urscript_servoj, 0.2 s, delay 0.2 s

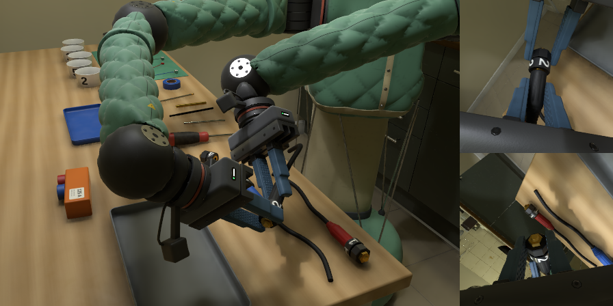R joints 95 37 -100 61 -29 90 -156, 931 -234 113, -37 73 -58, -22 -67 -71, 27. L joints 110 -5 -114 83 -119 88 56, 874 -224 121, 75 34 -57, -23 -67 -71, 21. Torso joints 514. Camera 1427 -209 493, -86 -14 -48, -16 99 1
servoj([1.6605, 0.6514, -1.7464, 1.0611, -0.5063, 1.5788, -2.7188]) # right
rq_move(194) # right
servoj([1.9234, -0.0808, -1.9889, 1.4481, -2.0797, 1.5379, 0.9756]) # left
rq_move(207) # left
set_torso([0.514])

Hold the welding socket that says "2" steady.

servoj([1.6598, 0.6504, -1.7460, 1.0607, -0.5058, 1.5785, -2.7181]) # right
rq_move(255) # right
servoj([1.9112, -0.0536, -1.9583, 1.4624, -2.0756, 1.5127, 1.0158]) # left
rq_move(255) # left
